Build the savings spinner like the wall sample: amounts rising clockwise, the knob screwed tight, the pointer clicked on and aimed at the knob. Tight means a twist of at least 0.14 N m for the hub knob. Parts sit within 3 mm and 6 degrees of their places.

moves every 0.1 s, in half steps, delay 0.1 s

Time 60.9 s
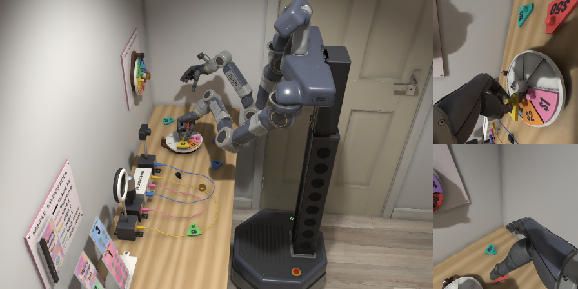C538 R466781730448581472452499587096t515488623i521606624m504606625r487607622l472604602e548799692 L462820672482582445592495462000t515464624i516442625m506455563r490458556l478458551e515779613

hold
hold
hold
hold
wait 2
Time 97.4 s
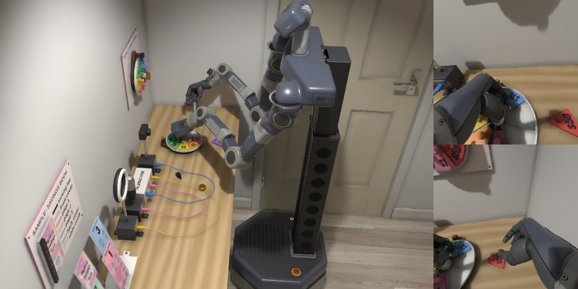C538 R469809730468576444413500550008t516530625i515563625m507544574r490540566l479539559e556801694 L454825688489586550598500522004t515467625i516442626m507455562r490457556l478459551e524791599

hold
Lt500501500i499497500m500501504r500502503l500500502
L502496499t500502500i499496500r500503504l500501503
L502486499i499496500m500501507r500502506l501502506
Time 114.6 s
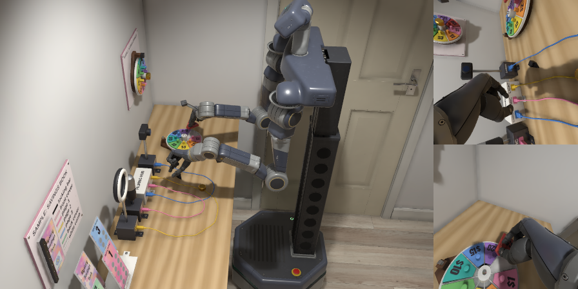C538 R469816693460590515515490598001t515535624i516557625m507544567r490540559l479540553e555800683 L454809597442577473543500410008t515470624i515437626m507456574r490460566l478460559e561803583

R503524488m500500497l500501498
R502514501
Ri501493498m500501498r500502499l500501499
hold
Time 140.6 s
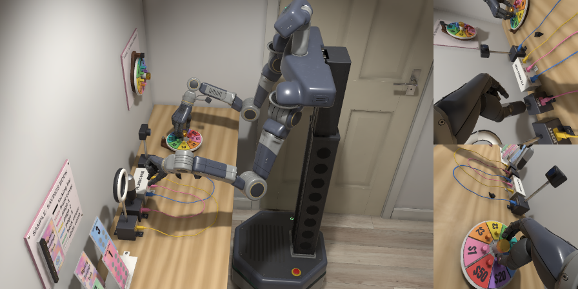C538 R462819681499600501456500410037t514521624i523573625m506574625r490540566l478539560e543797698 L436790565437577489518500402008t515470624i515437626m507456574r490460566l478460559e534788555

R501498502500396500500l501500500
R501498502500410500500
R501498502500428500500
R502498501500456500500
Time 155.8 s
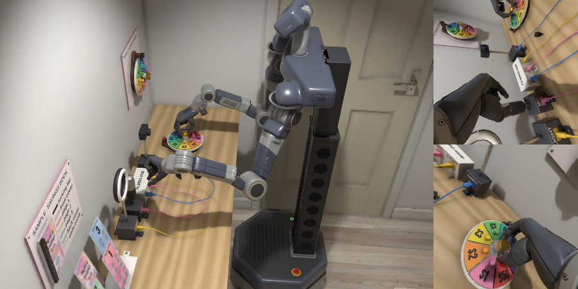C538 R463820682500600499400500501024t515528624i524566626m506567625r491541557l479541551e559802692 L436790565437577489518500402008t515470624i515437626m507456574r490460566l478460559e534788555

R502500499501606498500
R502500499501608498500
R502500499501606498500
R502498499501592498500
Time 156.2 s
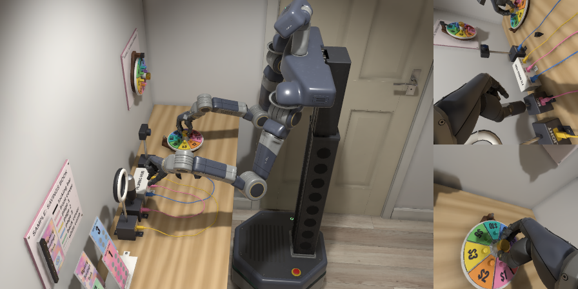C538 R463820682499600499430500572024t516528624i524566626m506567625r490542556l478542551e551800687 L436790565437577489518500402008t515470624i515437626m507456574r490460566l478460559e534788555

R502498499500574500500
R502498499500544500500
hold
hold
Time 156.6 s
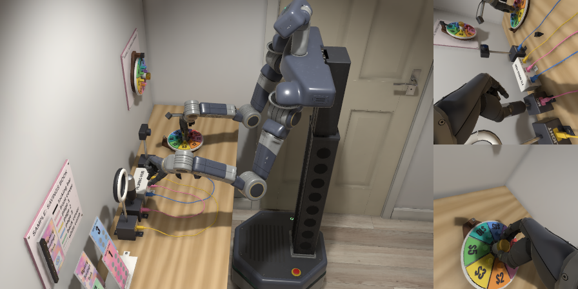C538 R463820682499600500478499598024t516528624i524566626m506567625r490542556l478542551e540795680 L436790565437577489518500402008t515470624i515437626m507456574r490460566l478460559e534788555

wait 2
Rt501509498i499494498m500494498r500501500
Rt500501500i500499500m500499500r500501500
R502498499500500500500t500499500i500501500m500501500r500499500
Rt500497500i500503500m500502500r500499500
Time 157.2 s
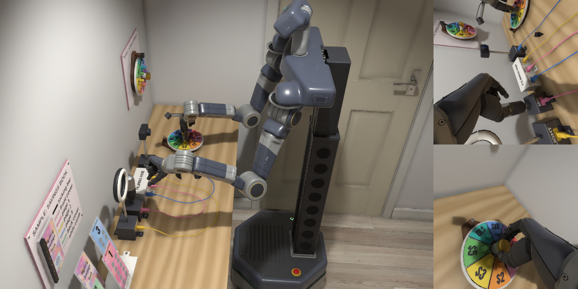C538 R463820682499600500479499598026t516527624i525567626m506568626r490542556l478542551e539794680 L436790565437577489518500402008t515470624i515437626m507456574r490460566l478460559e534788555

Rt500496500i500503500m500503500
R502500501498496499500t500495500i499506499m500504499r500500502l500499501
R501500502498470499500m500504499r500501504l500498504
R501500502500440500500i499503499m500502499r500499504l501497504
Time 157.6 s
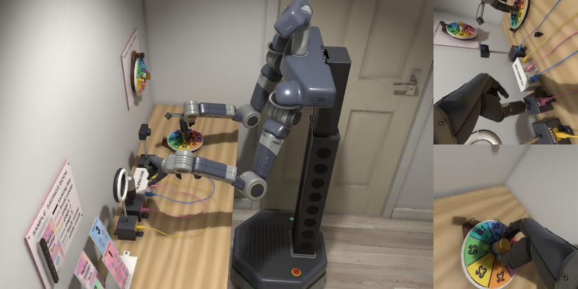C538 R463820681500600500476500597035t515522624i524572625m506572625r490541557l478541551e539794680 L436790565437577489518500402008t515470624i515437626m507456574r490460566l478460559e534788555

R503500503500416500500l501499505
R505500503500400500500i500499500r500497504
R505500503499394502500l500500503
R503498503499392502500r500500502l500499502
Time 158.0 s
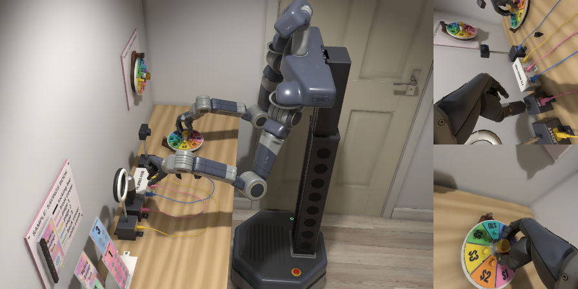C538 R463820681500600500421500562037t515521624i523573625m506574625r490539562l479540557e551800687 L436790565437577489518500402008t515470624i515437626m507456574r490460566l478460559e534788555

R501498502500394500500r500500502l500500502
R501500502500396500500
R501500502499398502500r500500502
R501498504499398502500r500501501
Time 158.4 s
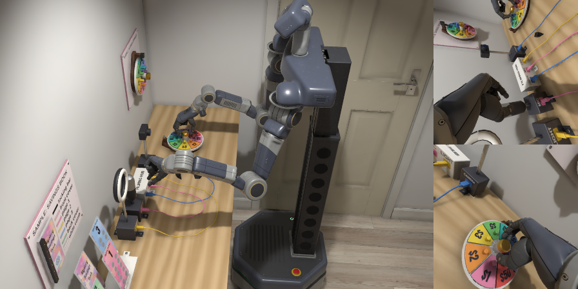C538 R464820681500600500401500488037t515521624i524573625m506574625r490539565l478539559e559802692 L436790565437577489518500402008t515470624i515437626m507456574r490460566l478460559e534788555

R501498504500394500500r500501501
R499498502500392500500
R499498502500392500500
R501498502500392500500
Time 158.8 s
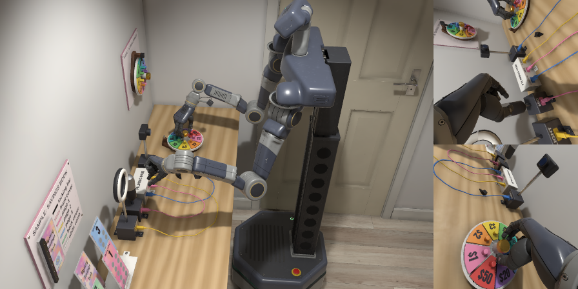C538 R463820682500600501439500421037t515521624i524573625m506574625r490540566l478539559e548799696 L436790565437577489518500402008t515470624i515437626m507456574r490460566l478460559e534788555

R502498501500404500500
R502498501500424500500
R501498502500454500500 L504498501
R501498502500482500500
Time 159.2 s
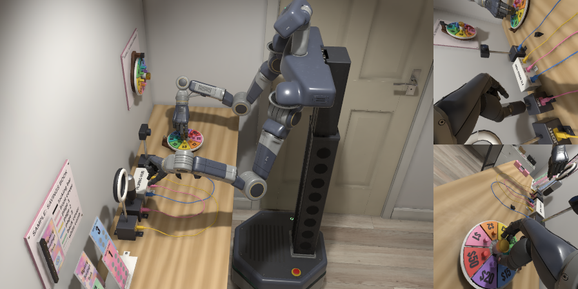C538 R463820682500600500499500400037t515521624i524573625m506574625r490540566l478539559e532791702 L436790565437577489518500402008t515470624i515437626m507456574r490460566l478460559e534788555

hold
hold
hold
R504500501t500501500i500499500m500498500
R506500502498502499500t500504500i500496500m500496500
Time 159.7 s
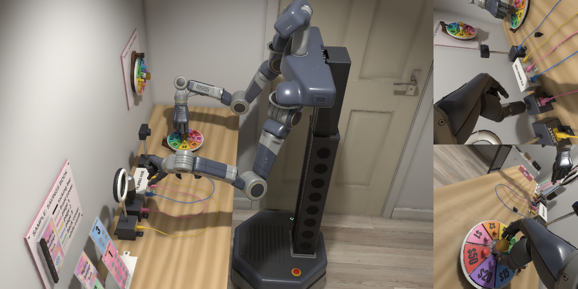C538 R463820682500600500503500400037t515521624i524573625m506574625r490540566l478539559e530790702 L436790565437577489518500402008t515470624i515437626m507456574r490460566l478460559e534788555

R506500502
Rt499504500i500496500m500496500
Rt499503500i500497500m500496500
Rt500503500i500497500m500496500
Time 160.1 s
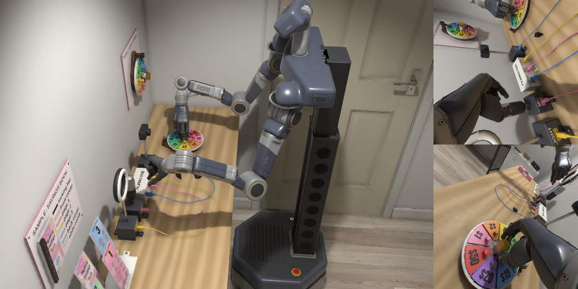C538 R463820682500600500502500400028t515525624i524568625m506569625r490540566l478539559e531790702 L436790565437577489518500402008t515470624i515437626m507456574r490460566l478460559e534788555

R502500501500502500500t500498500i500497500m500501500
R502500501500506500500i500496500
R502500501500522500500t501512497i499496499m500494498r500501499
R501500502500544500500t502523493i499491497m500489496r500500497l501500497
R503500503500568500500t502516496i499494498m500492498
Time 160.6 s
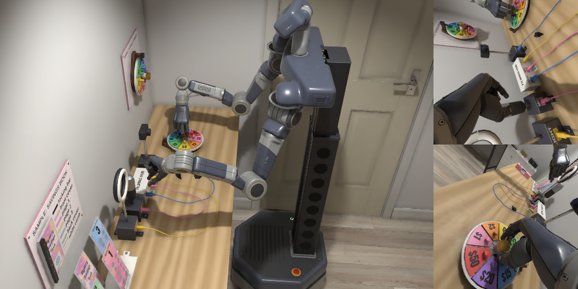C538 R464820682500600500494500400027t515525624i524566625m506568625r490540566l478539559e533792702 L436790565437577489518500402008t515470624i515437626m507456574r490460566l478460559e534788555

R504500501500584500500t502518495i499492497m500491497r500500497
R504500501500592500500t502520494i498490497m500489496r500500497l501500498
R504500501500592500500t502524492i498488496m500487495r500500497l500500498
R504502501500592500500t503527491i498487496m499486495r500500497l500500498
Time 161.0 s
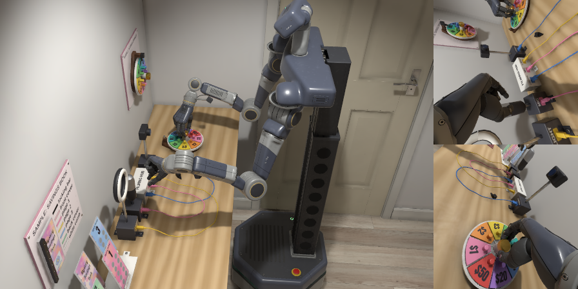C538 R464820682500600499440500420024t515528624i524566625m506567625r490540562l479540556e546799697 L436790565437577489518500402008t515470624i515437626m507456574r490460566l478460559e534788555

R502502501500592500500t504530489i498485496m499484494r500500497l500500498
R504502501500592500500t504531488i497484495m499483493l500501498
R504504501501592498500m500483493r500501498l500501498
R501504502501592498500
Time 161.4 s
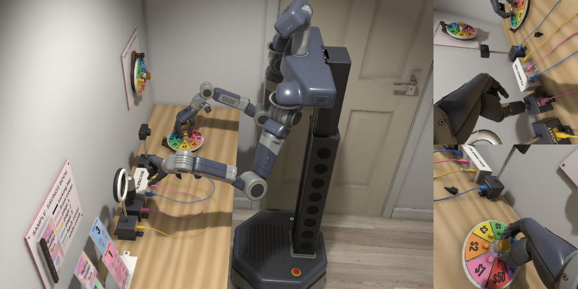C538 R464820682499600499403499477023t515529624i524566625m505568625r491540558l479540553e559802693 L436790565437577489518500402008t515470624i515437626m507456574r490460566l478460559e534788555

R503504503501590498500
R503504503501578498500t502530488r499501499l500501499
R503504503501562498500
R505504503501536498500
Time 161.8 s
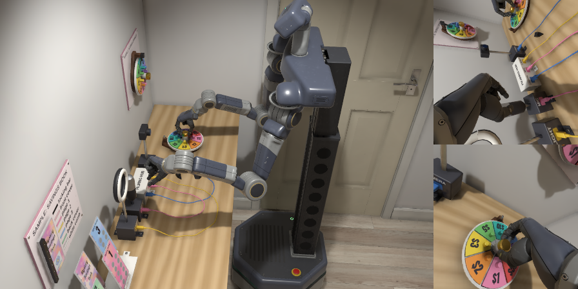C538 R463820681499600499408499539023t516529624i524566625m506568625r490541557l478541552e558802691 L436790565437577489518500402008t515470624i515437626m507456574r490460566l478460559e534788555

Rr500502499
hold
hold
hold
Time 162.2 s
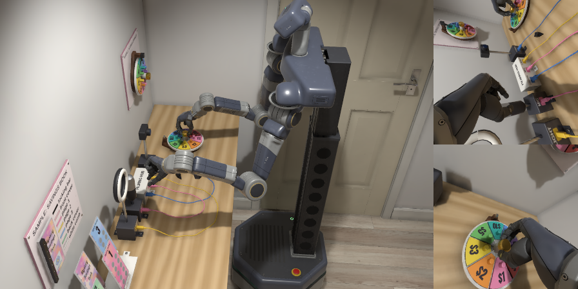C538 R463820681498600499415499553022t515529624i524566625m506568625r490543556l478542551e556801690 L436790565437577489518500402008t515470624i515437626m507456574r490460566l478460559e534788555

hold
R505504503501518496500
R503506503501530496500
R503506503501522498500
hold
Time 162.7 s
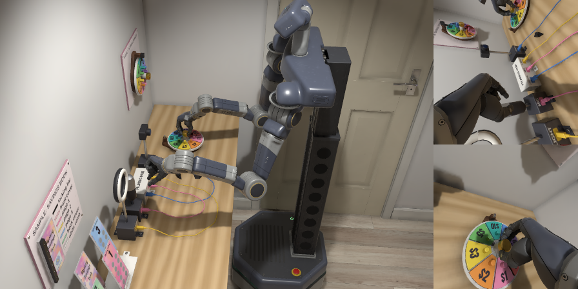C538 R463820681499600500423499564022t513529624i523565625m506568625r490543556l478542551e553801689 L436790565437577489518500402008t515470624i515437626m507456574r490460566l478460559e534788555

hold
hold
Rt507530488i498486495m500482492
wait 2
R504506501499510498500
R504506501499518496500
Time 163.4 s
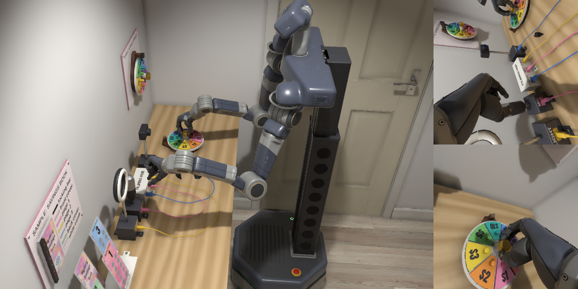C538 R463820681498600500424499565022t514529624i524564625m507568625r490543556l478542551e553801688 L436790565437577489518500402008t515470624i515437626m507456574r490460566l478460559e534788555

R504506501499514496500
hold
R506506502501502498500
Rt508530487m498481492
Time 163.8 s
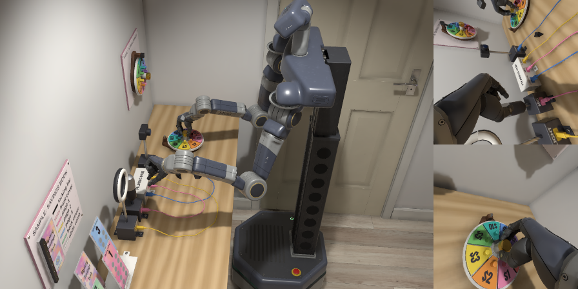C538 R463820681499600500430499571022t513529624i524564624m507568625r490543556l478542551e551800688 L436790565437577489518500402008t515470624i515437626m507456574r490460566l478460559e534788555

hold
hold
R504506501499510498500
R504506501499518498500
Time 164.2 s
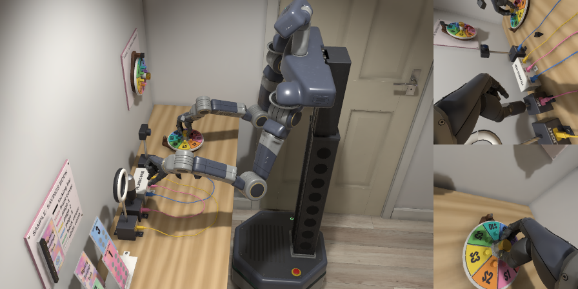C538 R463820681498600500430499571021t514529623i524564624m506568625r490543556l478542551e551800688 L436790565437577489518500402008t515470624i515437626m507456574r490460566l478460559e534788555

R504506501499514496500
hold
hold
R506506502
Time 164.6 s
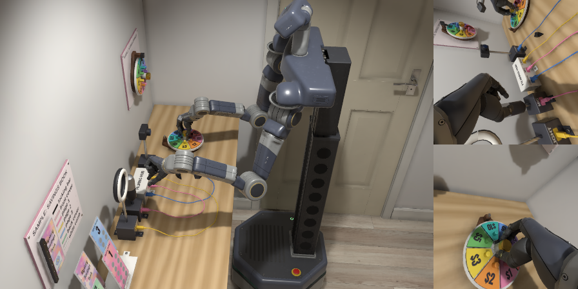C538 R463820681499600500436499577021t514529623i524563624m505568625r490543556l478542551e549799687 L436790565437577489518500402008t515470624i515437626m507456574r490460566l478460559e534788555

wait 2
R506506502499510498500
R504506501499518498500
R504506501499514498500
hold
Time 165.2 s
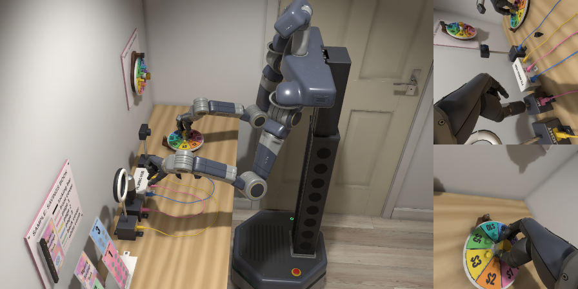C538 R463820681498600500441499581021t514529623i524563624m505568625r490543556l478542551e548799686 L436790565437577489518500402008t515470624i515437626m507456574r490460566l478460559e534788555

hold
R506506502501502496500
hold
hold
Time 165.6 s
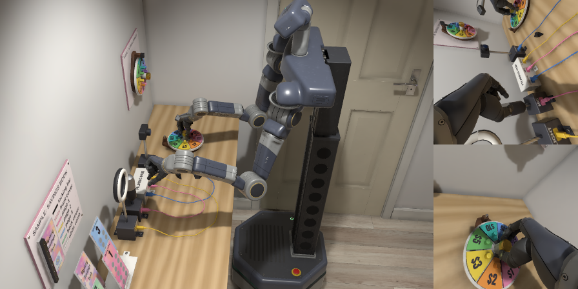C538 R462820681498600500443499582021t514529623i524563624m505568625r490543556l478542551e548799686 L436790565437577489518500402008t515470624i515437626m507456574r490460566l478460559e534788555

Rt506523492i498491497m500485494
R506504502t502508498i499497499m500495498
Rt500499500i500501500m500501500
R506504502499500498500t500498500i500502500m500502500
Rt500497500i500503500m500503500
Rt500496500i500504500m500503500
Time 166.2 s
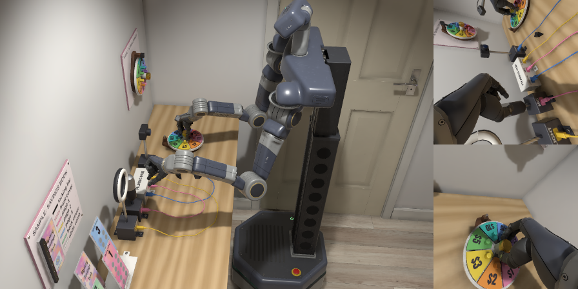C538 R463821681499600500443499582026t513527623i524565624m506570625r490543556l478542551e548799686 L436790565437577489518500402008t515470624i515437626m507456574r490460566l478460559e534788555

R504502501499498498500t501492500i500507500m500506500r500498504l500499501
R502498501t501494501i499508501m500504501r500499504l501498505
R502486501500502500500t501496501i499505501m500500501r500498507l500499504
R502472501l500499503
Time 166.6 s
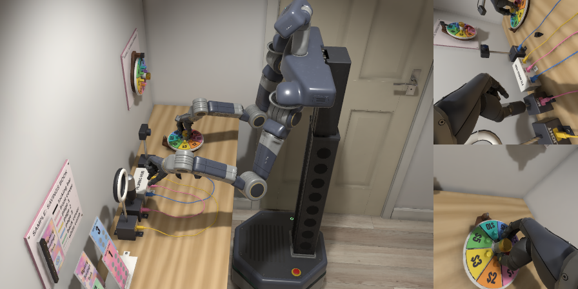C538 R463821681500600500442500581039t514521624i524573625m506576625r490541559l478540553e548799686 L436790565437577489518500402008t515470624i515437626m507456574r490460566l478460559e534788555

R502460501500502500500t501500500i500499500r500500503l500500502
R501458502r500500502
R501472502r500500502l501500502
hold
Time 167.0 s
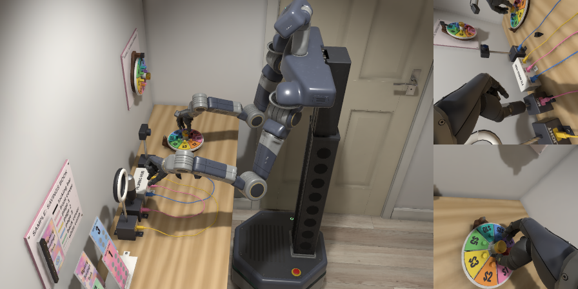C538 R463814681500600500443500582039t515519624i523574625m506574626r490541564l478540557e545797685 L436790565437577489518500402008t515470624i515437626m507456574r490460566l478460559e534788555

Rr500500502l500500502
hold
hold
Rl501499501
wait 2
Rt500499500i500502500m500500499
Rt500492502i499509502m500491495
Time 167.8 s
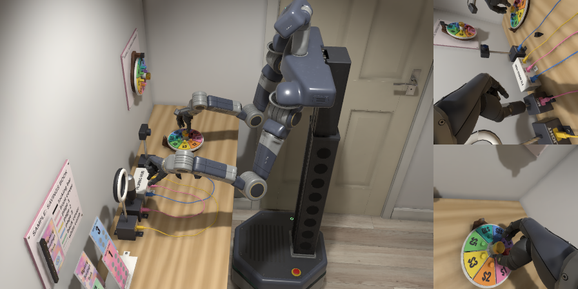C538 R463812681500600500443500582039t515520624i523574625m506574626r490541566l479539560e544797684 L436790565437577489518500402008t515470624i515437626m507456574r490460566l478460559e534788555

Rt500481501i496521501m499474477
Rt500474499i493523499m500473462
Rt500477497i494521496m502482459
Ri495512497m501494476
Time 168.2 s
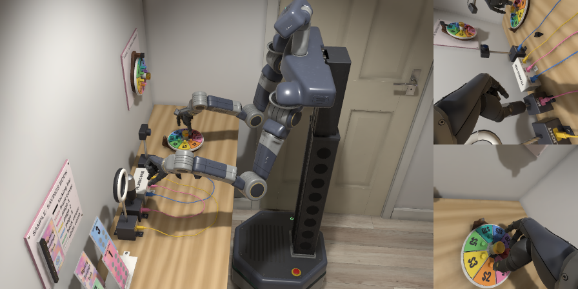C538 R463812681500600500443500582059t515498625i518597626m506546594r490541566l479539560e544797684 L436790565437577489518500402008t515470624i515437626m507456574r490460566l478460559e534788555

Rm500497491
Ri499501500m500500495
hold
Rt500501501
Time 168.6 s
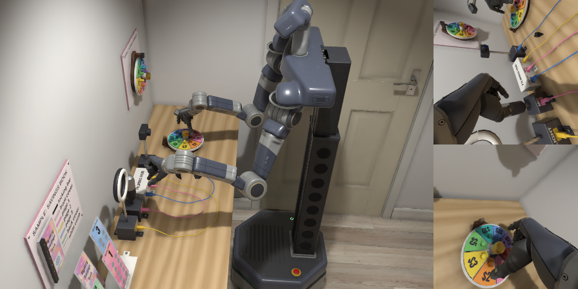C538 R463812681500600500443500582071t515488623i515606624m506543576r490541566l479539560e544797684 L436790565437577489518500402008t515470624i515437626m507456574r490460566l478460559e534788555

R502492501t500515502i500491502
R502480501t500517502i500489502
R502464494500488500500i500488501
R499452479501470498500t500509500i500489500
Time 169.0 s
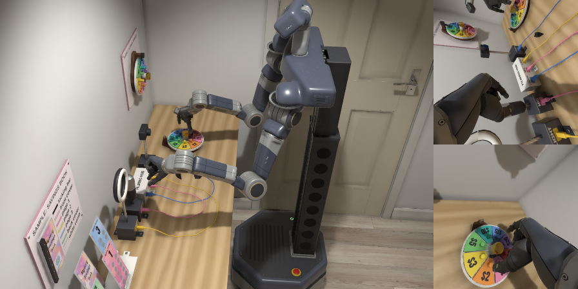C538 R463810681500600500442500582052t515503625i515596626m506544575r490541566l479539560e543797684 L436790565437577489518500402008t515470624i515437626m507456574r490460566l478460559e534788555

R497460458502456499500t500510499i500490499
R495486434503448497500t500511500i500490500
R493508424503444497500t500510500i500488500
R492518419502444499500t500510500i500488500
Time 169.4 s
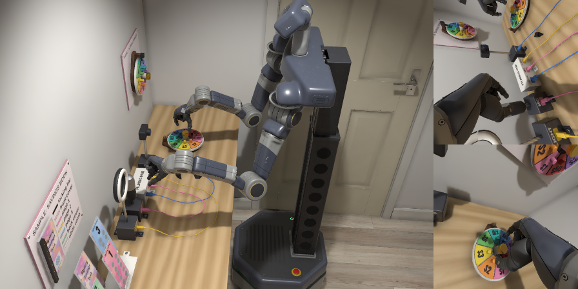C538 R462804670502600502418500558034t515514625i515582625m506544575r490541566l479539560e541796683 L436790565437577489518500402008t515470624i515437626m507456574r490460566l478460559e534788555

R494522422504444499500t500508500i500488500
R496522422504444499500t500508500i500495500
R496522422502444501500t501503500i500495500
R494522422502446501500i500498500
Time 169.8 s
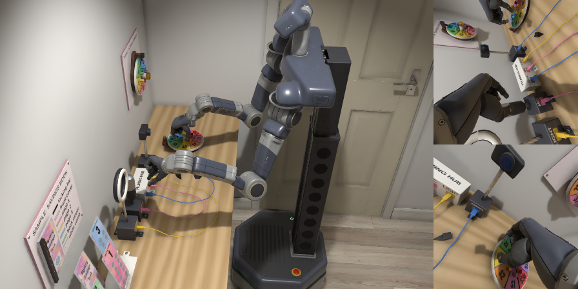C538 R460809652501600506402500519018t515524625i515571626m506544574r490541566l479539560e542796683 L436790565437577489518500402008t515470624i515437626m507456574r490460566l478460559e534788555

R494522422504446501500t501507498i501490498m500500499r500500498l500501499
R494522422504444501500t500502500i500498500m500499500r500500499l500501500
R495524424502444501500t500507499i500494499m500500499r500500499l500500499
R494530428501444502500t499498501i499503501m500500501r500500501l500500501
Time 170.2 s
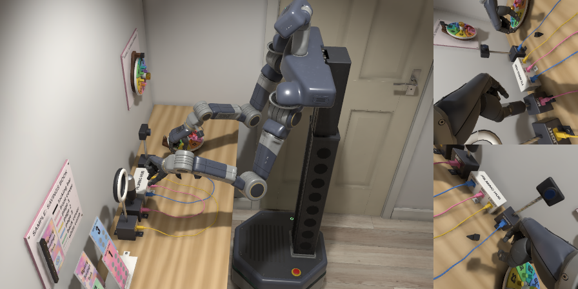C538 R458814635498600510403500477011t516528624i516565625m506543574r490541565l479540559e540795682 L436790565437577489518500402008t515470624i515437626m507456574r490460566l478460559e534788555

R496534445501452502500
R499536471501462502500m500500501
R501526490499476502500t500498500
R502512499
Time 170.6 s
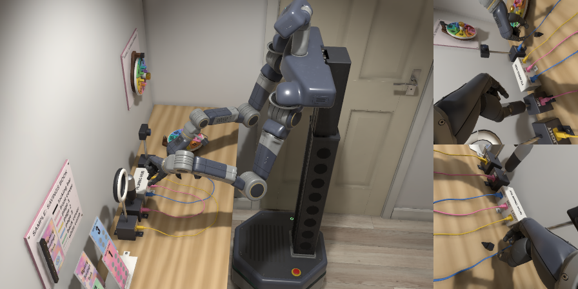C538 R457822625494599510415500447013t515527625i515567626m506543575r490541566l479539560e538794681 L436790565437577489518500402008t515470624i515437626m507456574r490460566l478460559e534788555

hold
hold
R501498502
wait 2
R504512499
